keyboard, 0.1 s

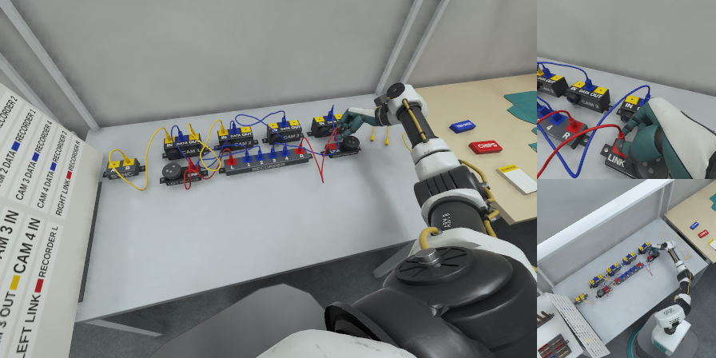R 254 545 609, -54 82 -17, -30 0 95, 1, tips 15 35 124, 16 57 126, 7 45 64, -10 43 57, -22 42 51. Base. Head -29 50. Camera 1403, 2 80 60, 100 -3 0

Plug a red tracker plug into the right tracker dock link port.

> f6 k1 j1 x1
